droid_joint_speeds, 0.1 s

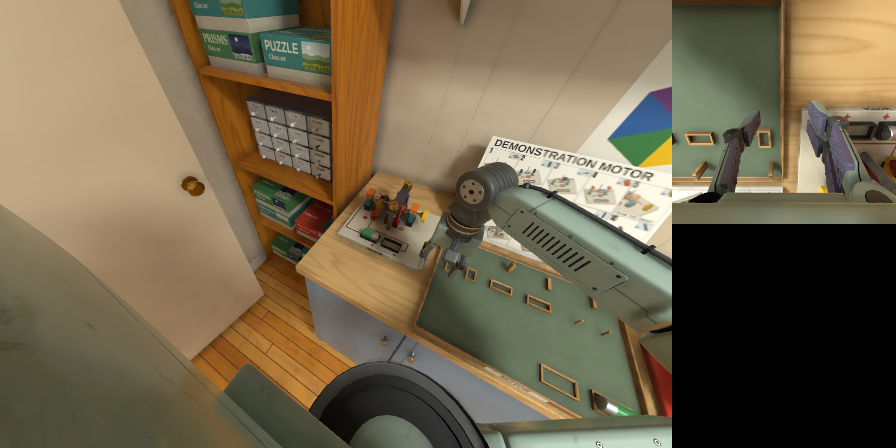R joints 65 98 -81 123 102 -92 60, 625 -14 86, 1 0 -100, 1 100 0, 60. Torso joints 611. Base. Camera 225 42 562, 59 36 -72, 52 -85 0

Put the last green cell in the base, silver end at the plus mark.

[0.72, -0.09, 0.06, 0.09, -0.04, -0.08, -0.63, 0.50, -0.003, 0.000, 0.000, 0.00]
